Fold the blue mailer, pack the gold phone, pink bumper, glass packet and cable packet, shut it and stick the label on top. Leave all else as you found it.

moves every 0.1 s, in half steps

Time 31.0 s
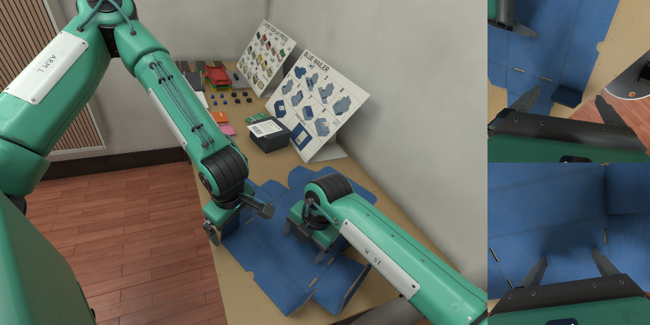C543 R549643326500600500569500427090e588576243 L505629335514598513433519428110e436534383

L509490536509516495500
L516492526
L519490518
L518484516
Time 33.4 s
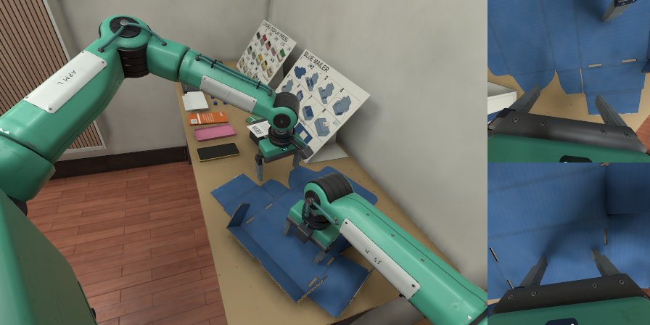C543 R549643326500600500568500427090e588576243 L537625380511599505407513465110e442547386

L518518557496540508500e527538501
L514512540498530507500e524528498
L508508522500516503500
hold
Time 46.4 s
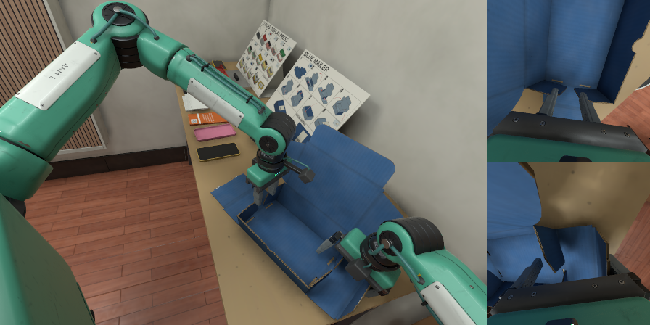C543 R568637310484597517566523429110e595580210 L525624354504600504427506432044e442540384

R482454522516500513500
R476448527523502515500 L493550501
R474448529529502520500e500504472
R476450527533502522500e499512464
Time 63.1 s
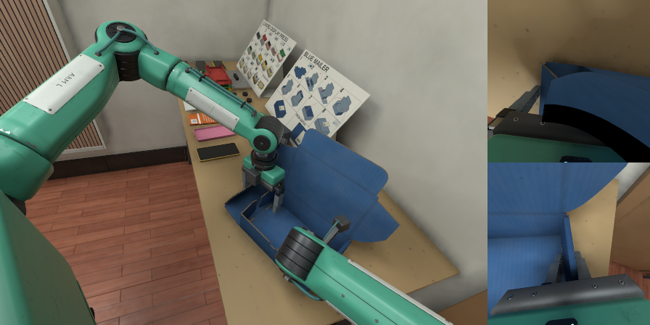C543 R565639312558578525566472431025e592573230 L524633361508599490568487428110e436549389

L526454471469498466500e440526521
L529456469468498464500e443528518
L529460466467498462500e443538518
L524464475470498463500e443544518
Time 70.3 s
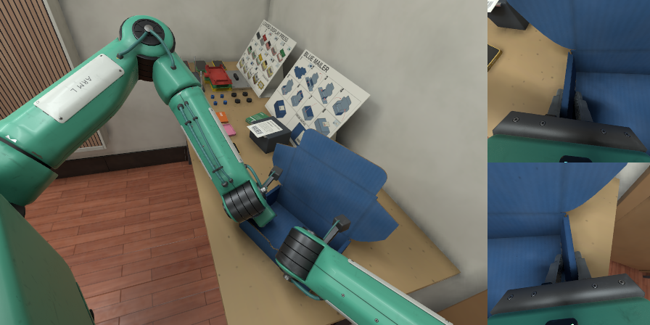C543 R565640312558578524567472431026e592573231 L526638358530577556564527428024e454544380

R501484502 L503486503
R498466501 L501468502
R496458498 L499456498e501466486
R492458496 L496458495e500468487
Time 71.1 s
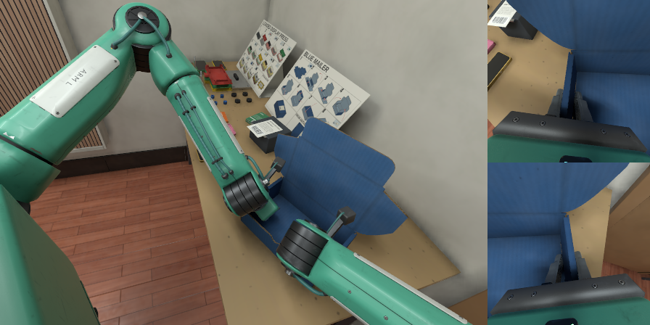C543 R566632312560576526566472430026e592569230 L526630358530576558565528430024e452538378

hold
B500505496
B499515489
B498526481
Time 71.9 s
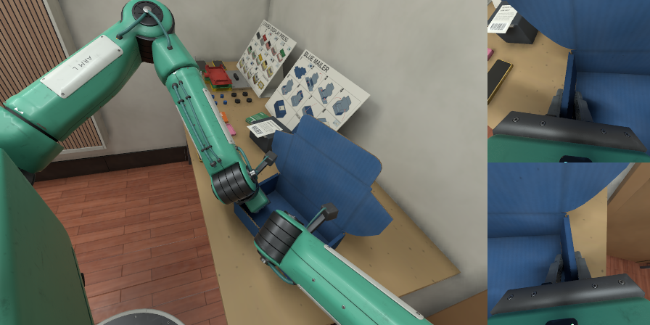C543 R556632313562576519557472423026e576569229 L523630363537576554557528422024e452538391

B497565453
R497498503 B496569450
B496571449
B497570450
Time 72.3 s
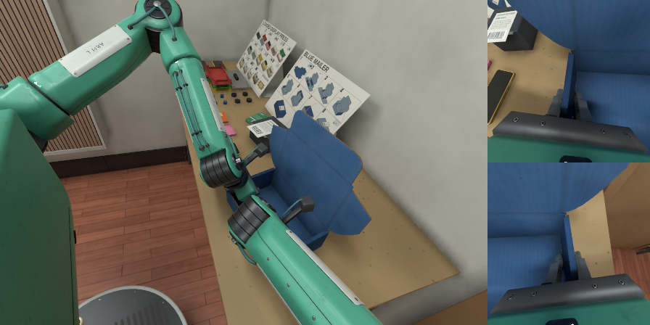C543 R545632316564576510545472415026e553569229 L519630370544575548545528415024e453538407

B497568451
B497564453
B497559457
B497552463
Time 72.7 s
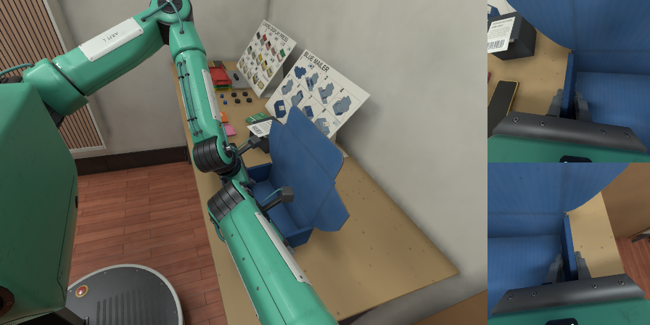C543 R536632320565576501534472410026e532569233 L518630377550576542534528410024e457538423

B497543469
B497534476
B498524483
B499512491
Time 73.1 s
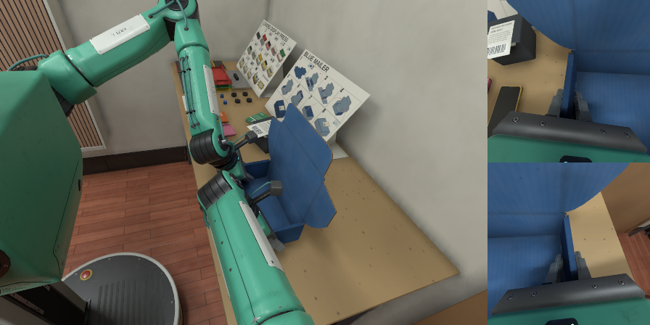C543 R532632323565576497528472408026e520569237 L517630381553576539528527408024e459538431

hold
hold
hold
hold
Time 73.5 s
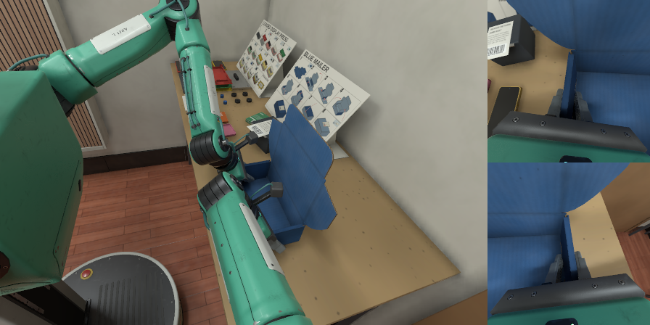C543 R532632322565576497528472408026e519569237 L517630380553576539528528408024e460538431

R497496505 L500498503
R512496511 L512498508
R528496521 L528498519
R549498532496500498500 L548500531504498502500
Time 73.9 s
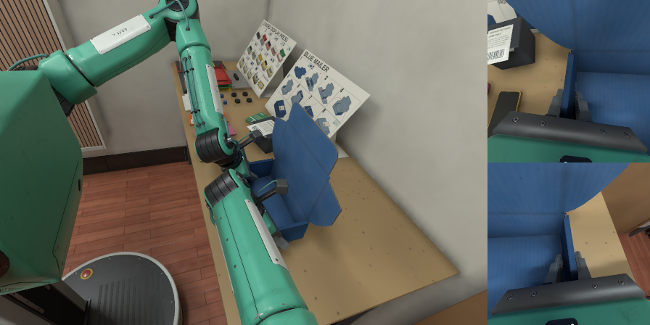C543 R536632325565576497528472408026e520569238 L521630383553576539527528408024e459539432

R564498541 L561500540e503508500
R571498546496500498500 L568500545505496503500e506508498
R572496544496500498500 L568500545e507512499
R566500540 L561504540e512518496
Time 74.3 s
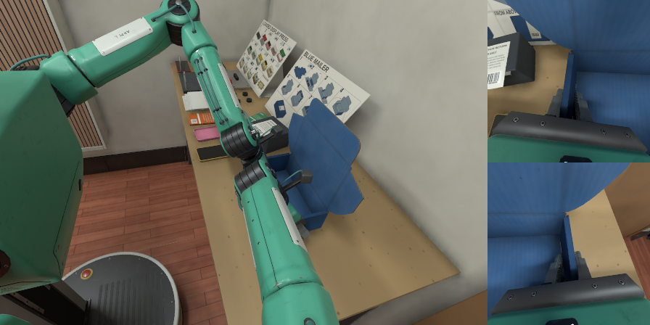C543 R551633334565576496529471409026e521569244 L535631392552576539528528408025e459541434

R555504533 L549510535506498501507e513530500
R532514520 L529516523e512540506
R515522509 L512524511e513540503
R503526500 L501526504504498502500e513530497
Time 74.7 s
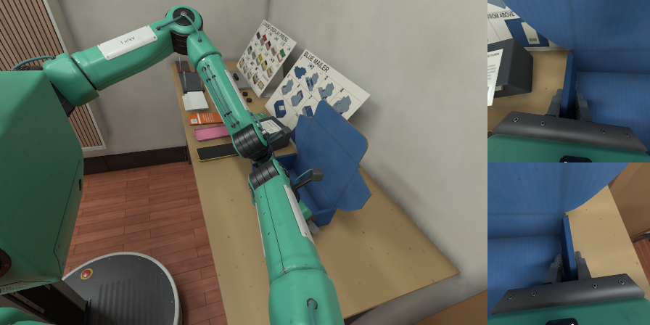C543 R557637338565576497529471409026e521571249 L541635396552576540529529409025e460548436

R500524497496500498512 L497524500504498502513
R499514498 L497514500
hold
R497506500499502498500
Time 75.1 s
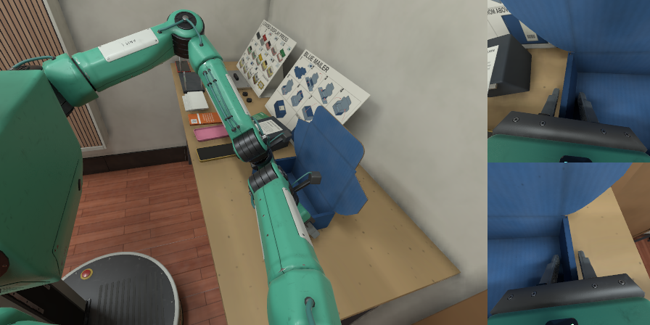C543 R557639338565576495529470409038e522573250 L541637396550576542529531409038e462550435

R499504498
L498504501
hold
hold
R494486499505500503500 L493486498492500499500
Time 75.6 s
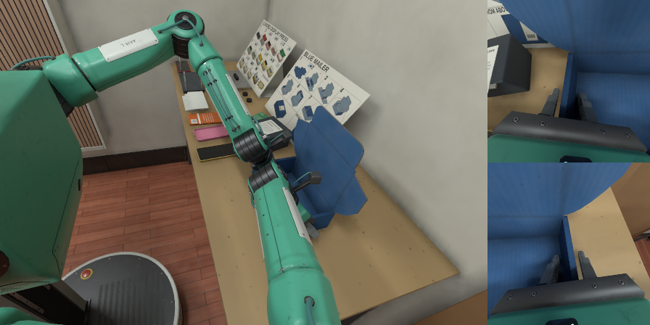C543 R557639338565576495528470409038e522573251 L541637396550576542529531409038e462550435

R486464499512500511500 L488464494481498502500
R476430499522502521500 L480430491470496504500
R468408498528504529506 L469408484462496507540e444468548
R472404484529510533500 L451408491461496516540e438466548
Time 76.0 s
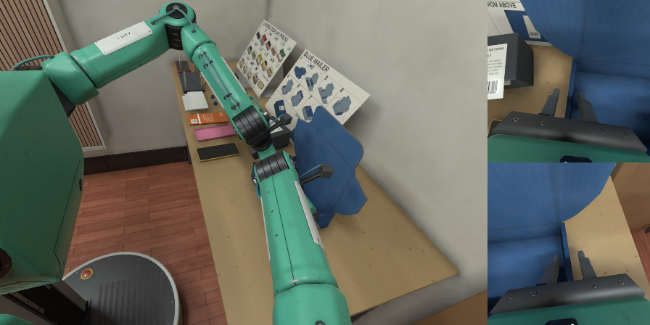C543 R553627337554584505530486406041e520568243 L537626394546584527530514406042e453546443

R480414472525516534500 L435422499466496522540
R492430455521528535500 L418444513476498530530
R499440442515538534500 L402462523482498535500
R503446431511542535500 L397474532486498537500
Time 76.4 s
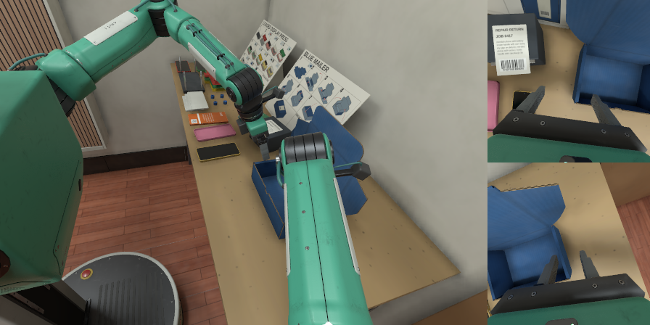C543 R551612329534594510513506401044e518565232 L521614396528595511531502405094e440542453

R503446428511542535500 L398480539489496537500e443500538
R502448429511542535500 L402492551488494536500e442506537
R504448429511542535500 L410504560488490533500
R504448429511542535500 L417526562492492522500
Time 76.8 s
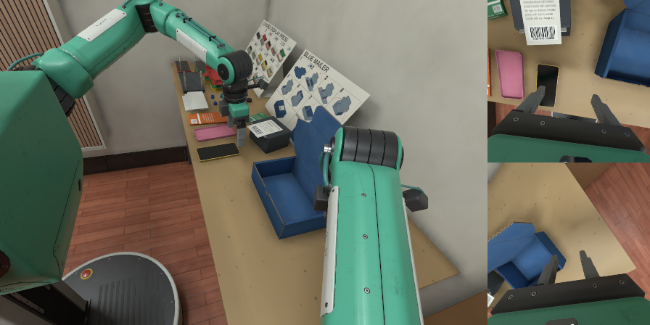C543 R552601314512599511480513403044e514563222 L501612406505600503535501406094e427543462

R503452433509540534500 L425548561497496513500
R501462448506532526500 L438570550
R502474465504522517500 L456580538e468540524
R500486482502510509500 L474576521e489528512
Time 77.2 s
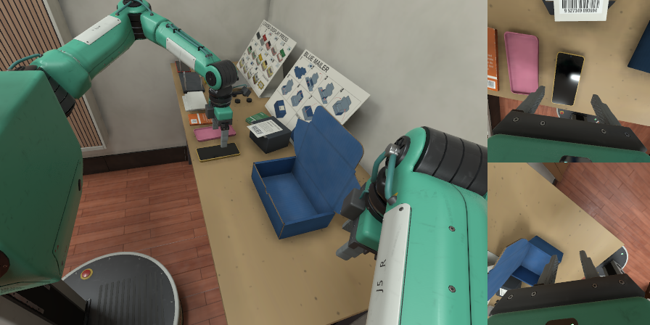C543 R553593303496599515455511411044e512562216 L489625417499600501536501407094e415552469

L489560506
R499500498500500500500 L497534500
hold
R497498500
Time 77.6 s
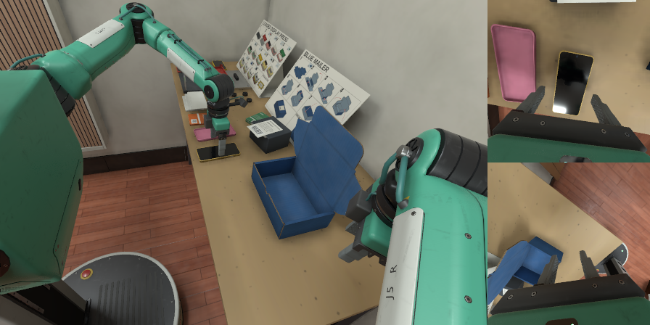C543 R553593303495599515454511412044e512562216 L488634418499600501536502407094e416554470

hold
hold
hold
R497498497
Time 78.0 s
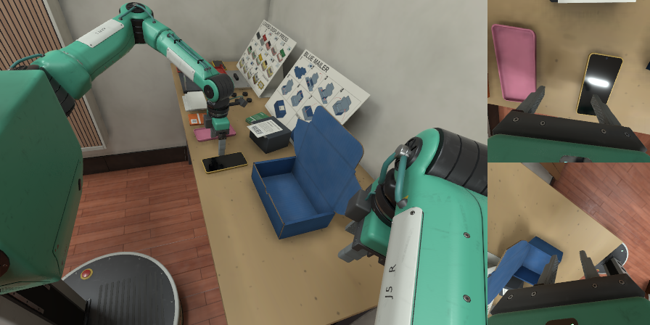C543 R553593303495599515454511412044e512562216 L487634418499600501536502407094e416554470

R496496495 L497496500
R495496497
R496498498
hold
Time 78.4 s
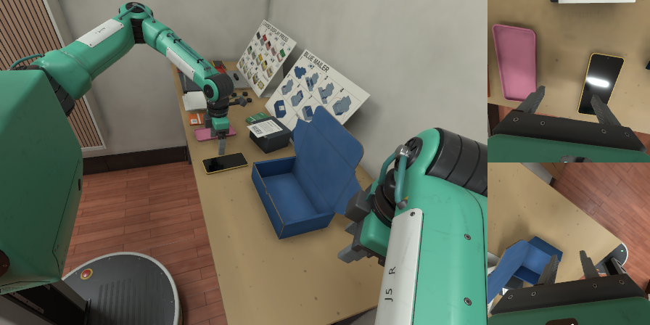C543 R553592302495599515454511412044e511562215 L487633418499600501536502407094e415554470

hold
L508500481
L520502461499498498500
L532504438
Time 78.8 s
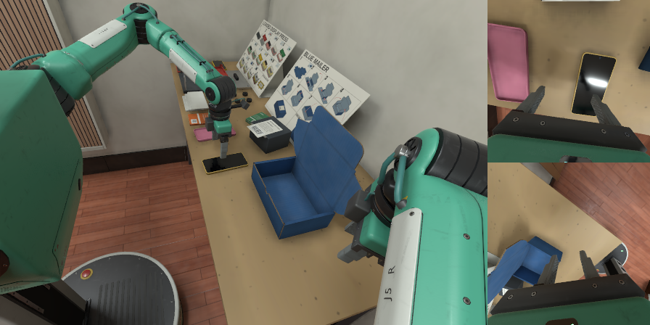C543 R553592302495599515454511412044e511562215 L490634413499600501537501407094e419554469

L539506430497496500500e575492465
L530512442e562492468
L515518467e537506483
L503522487e519512492
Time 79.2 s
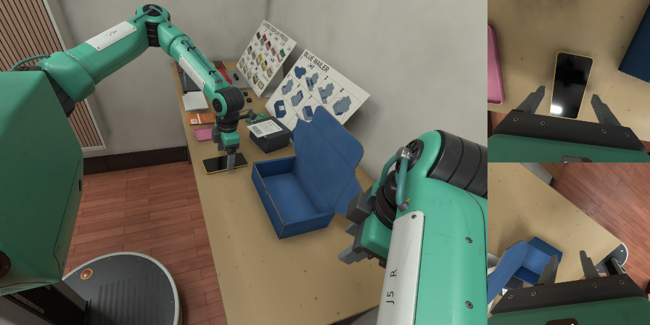C543 R553592302495599515454511412044e511562215 L496637403499600500539500408094e431553463

L499524496
L497528500
L498526501
L498516501
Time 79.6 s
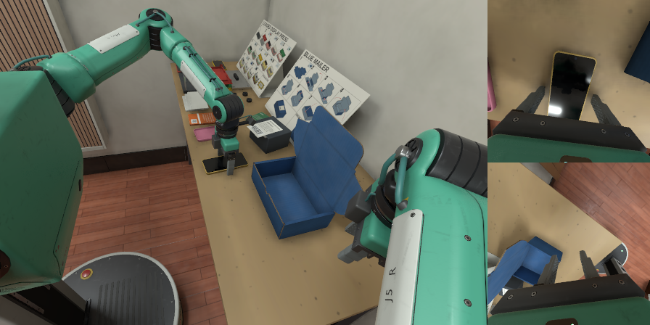C543 R553592302495599515454511412044e511562215 L496642403499600500539500408094e432556463

hold
L497504500499500498460
L497504500499500498460
L497504500497500500460
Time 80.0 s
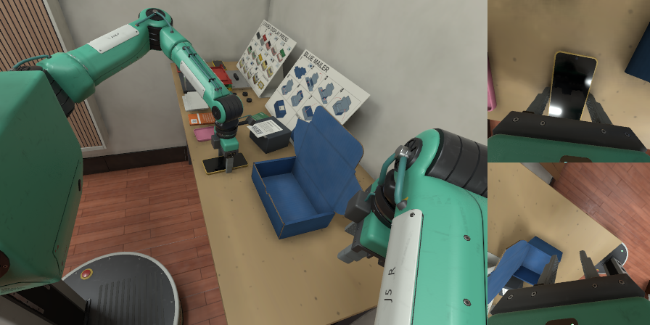C543 R553592302495599515454511412044e511562215 L496642403500600501539501408072e432556463

L499504498497500500490
L499504498497500500490
L499504498498500501490
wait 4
L499486498
L499462498
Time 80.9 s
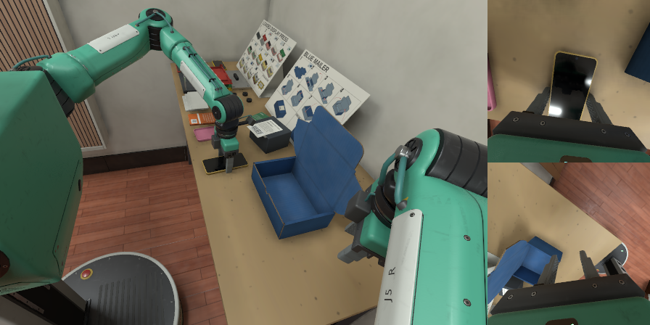C543 R553593302495599515454511412044e511562215 L496642403499600500539500408072e432556463

L500426500
L500400500e483456498
L505394493e491452492
L514404489502504499500e503458485
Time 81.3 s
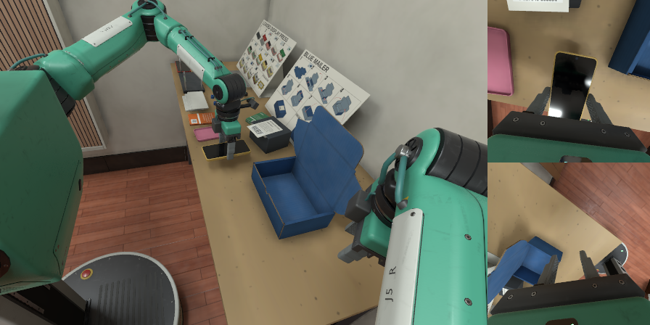C543 R553592302495599515454511412044e511562215 L496624402500600499539500408072e429548463

L523430481502522499500e518472481
L531456478500542500500e531486478
L536476471500552500500e543496473
L543486465499556498500e550502470
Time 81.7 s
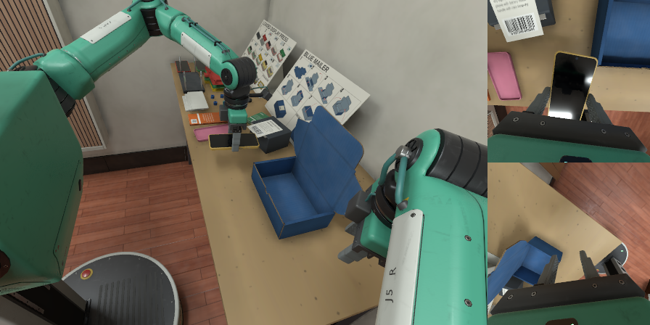C543 R553592302495599515454511412044e511562215 L503614398500600500515500401072e434544458

L547490462499556498500e553504467
L549492462499556498500
L552496460502556499500
L556496457500556497500
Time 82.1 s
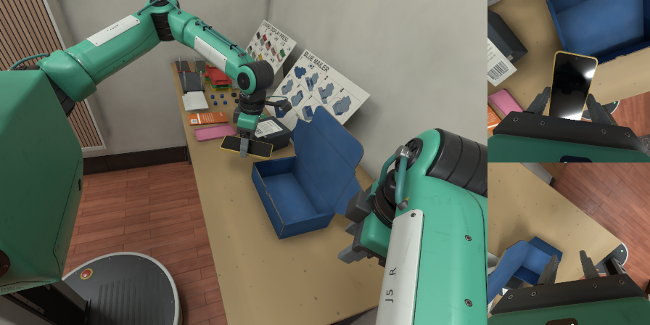C543 R553592302495599515454511412044e511562215 L513612390499600500474500403072e445545451

L557498453499556498500
L559500452499556498500e558512448
L560502454499554498500e557510443
L560502454500556497500
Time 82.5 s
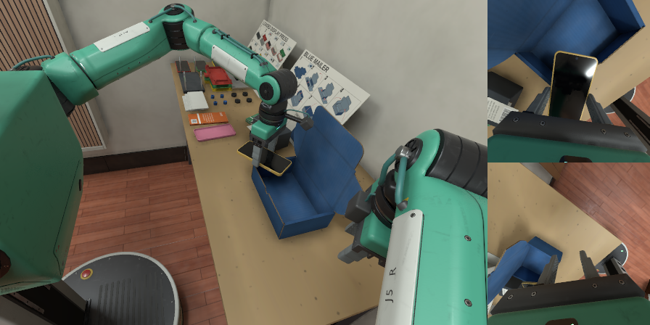C543 R553593302495599515454511412044e511562215 L526613380499600500438499422072e456548441

L560502454500556497500
L559504455500556497500
L556510457499556498500
L547518462499552498500e541526446
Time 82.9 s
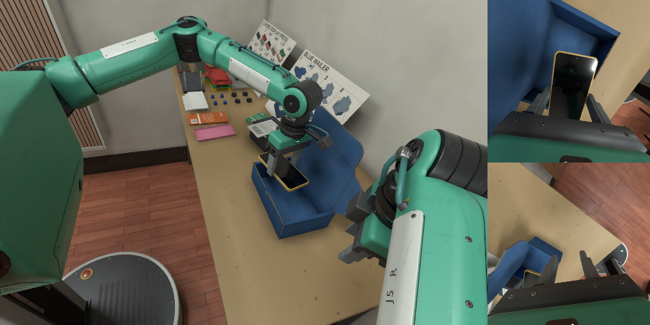C543 R553593302495599515454511412044e511562215 L539614371499600500412499453072e467552429

L536542471499536498500e533532458
L523564481500518497500e528538467
L509586492e520552484
L502590499e512550493
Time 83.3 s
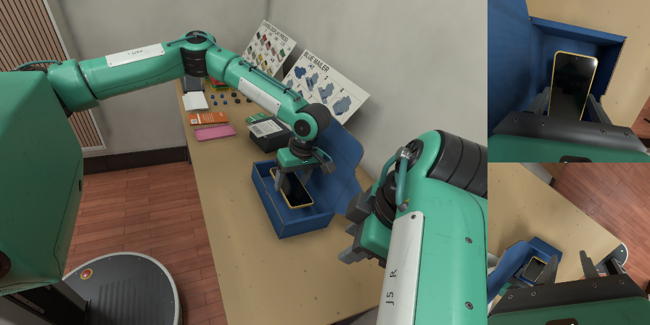C543 R553593302495599515454511412044e511562215 L545627366500600500405500469072e472560423

L496572501
L496546501
L496530501
L497526500500500500514
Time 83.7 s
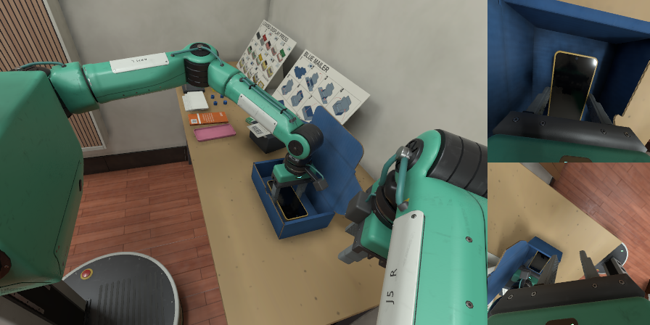C543 R553592302495599515454511412044e511562215 L545639366500600500405500469072e473566423

L498516501
hold
hold
hold
hold
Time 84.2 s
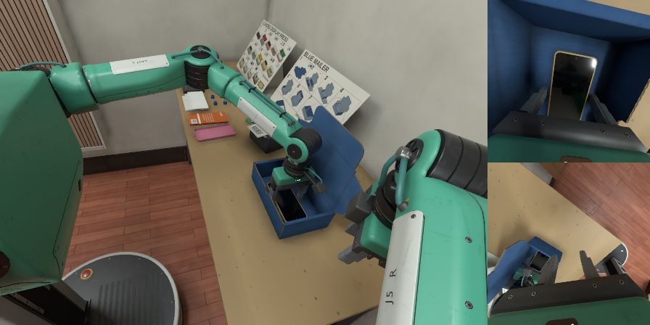C543 R553592302495599515454511412044e511562215 L545641366500600500405500469085e473567422

L497480503
L498456501
L500420500e496462498
L495398504500500500513e495446497
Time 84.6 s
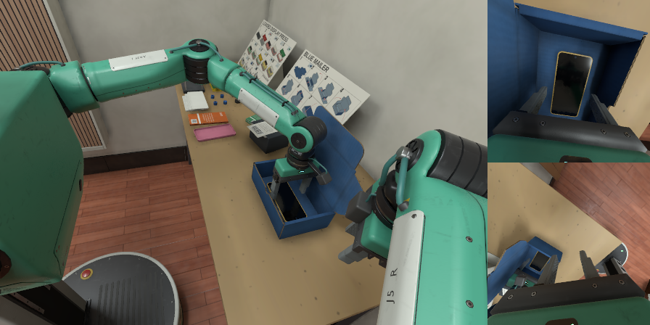C543 R553593302495599515454511412044e511562215 L545630366500600500405500469086e473563423

L486392514500494500500e485444510
L472408533500484500500e474454529
L454440561500466500500e459464554
L436470583498452501500
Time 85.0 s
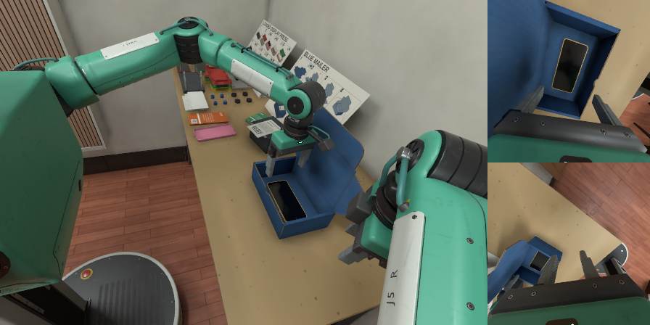C543 R553593302495599515454511412044e511562215 L539614375501600500412501453099e466552429

L426490593500446503500
L425494595501446502500e429490581
L425496592501446502500e425490576
L425496592501446502500e420494573
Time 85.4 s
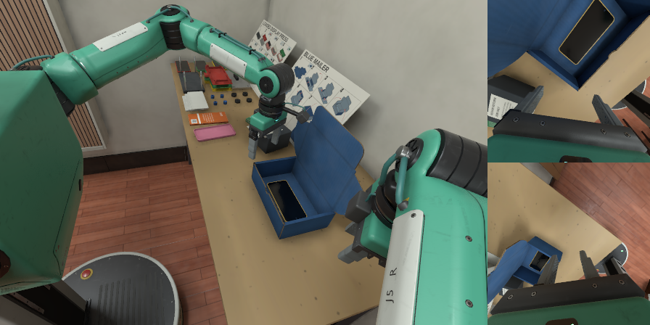C543 R553592302495599515454511412044e511562215 L523613394500600500436500423099e451549447

L425494595498446501500e416498568
L425496595498446501500e412500563
L426494593501444502500
L425494592501444502500
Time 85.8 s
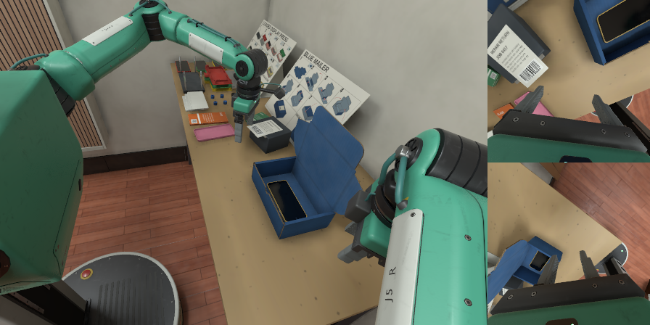C543 R553592302495599515454511412044e511562215 L508612413500600500471500404099e432549461

L428496586501446502500
L435498581501444502500e415508538
L441500576501442502500
L443504572501442502500
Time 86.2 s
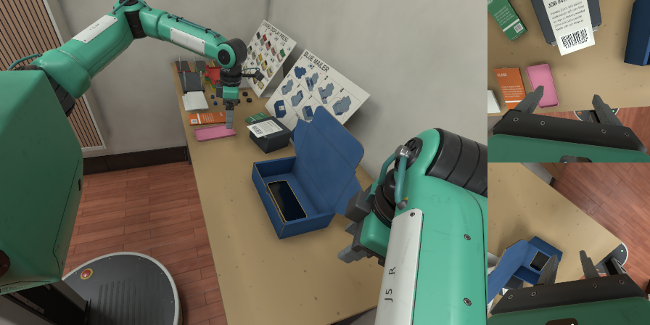C543 R553592302495599515454511412044e511562215 L495612430500600500512500401099e413551470

L443522569498452501500
L445542568500462500500
L450566559501474502500e444534517
L458582547501482502500e460532512
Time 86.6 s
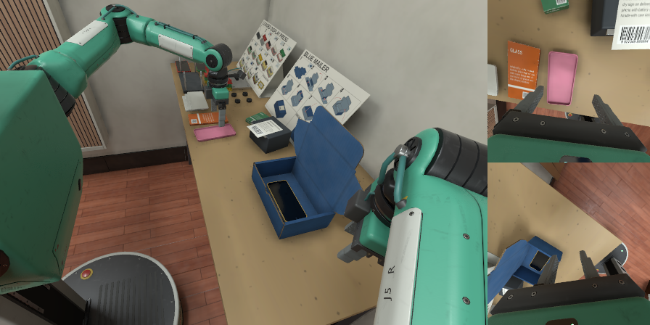C543 R553592302495599515454511412044e511562215 L484623443500600500537500407099e398558475

L476580527500490500500e482528507
L492566509e498522504
L499538498e508512501
Le507502499
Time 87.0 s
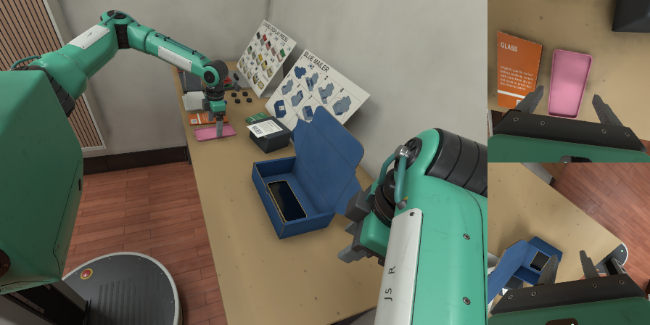C543 R553593302495599515454511412044e511562215 L482635446500600500539500408099e396562476

hold
hold
hold
hold
L497510503500498500500
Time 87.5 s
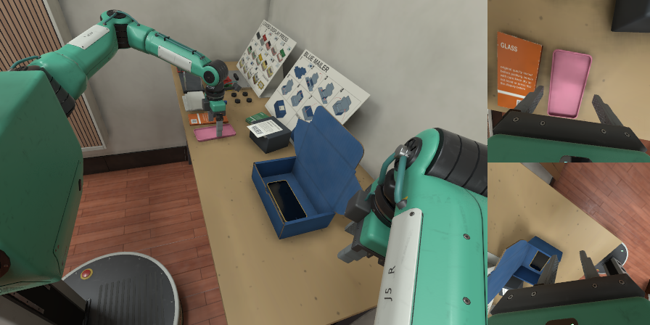C543 R553592302495599515454511412044e511562215 L482635446500600500539500408099e396562476

L497522505
L497526503500498500500
L497524500
L499522498
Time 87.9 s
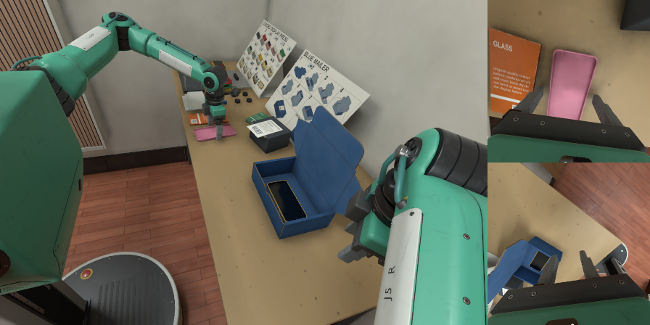C543 R553592302495599515454511412044e511562215 L482640446500600500540500408099e396564476

L499520498
L499512498
hold
hold
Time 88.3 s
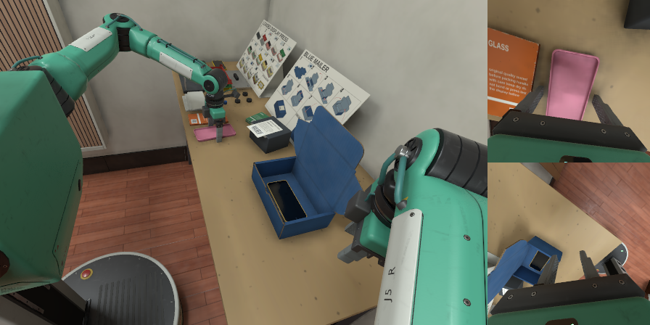C543 R553592302495599515454511412044e511562215 L482642446500600501540501408099e397564476

L499502498500500500460
L499502498500500500460
L497502500497500500460
L497502500498500501460
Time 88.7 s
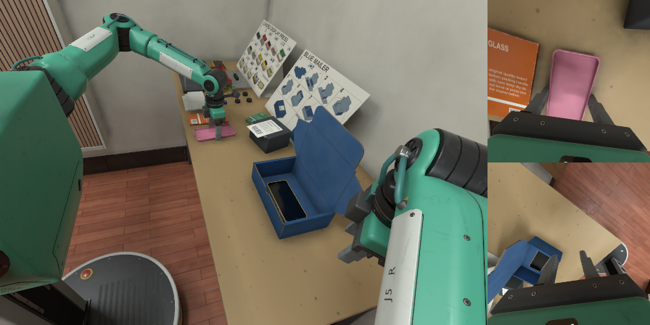C543 R553592302495599515454511412044e511562215 L482642446500600500540500408076e397565476

L497502500500500500490
L497502500500500500490
L497502500498500501490
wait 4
L499484498
L499460498
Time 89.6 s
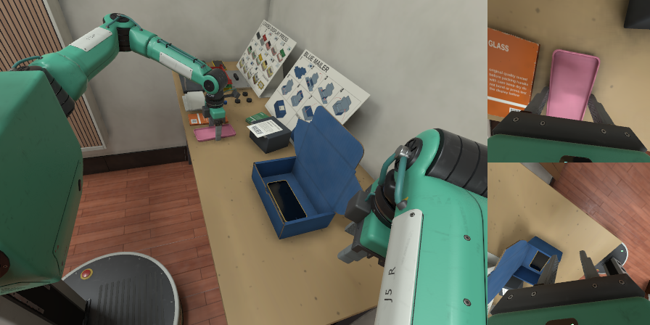C543 R553592302495599515454511412044e511562215 L482642446500600500540500408076e397564476

L500424500e492478499
L499400498e490468498
L506392488502502499500
L517402473500508500500
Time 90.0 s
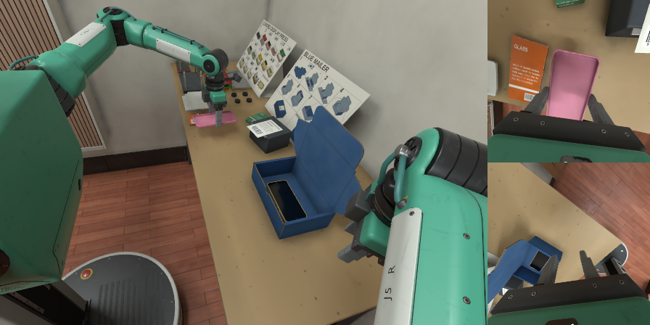C543 R553592302495599515454511412044e511562215 L482624446500600500540500408076e395559475

L536428453500526500500
L551456436500544500500
L559478421500554500500e591466472
L565488411500556500500e599468466
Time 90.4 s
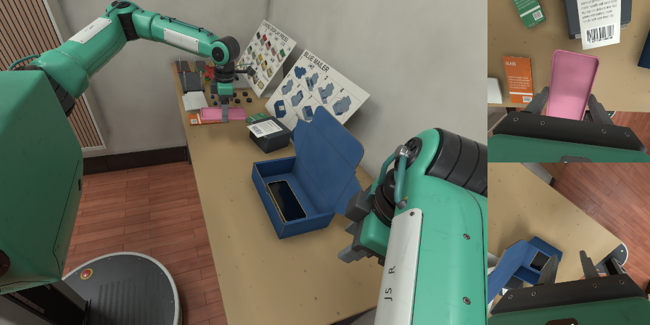C543 R553593302495599515454511412044e511562215 L492613434500600500514500401076e408553472

L566494410500554500500e601478462
L568496409499554498500e600484458
L567498412499554498500
L566500410499552498500
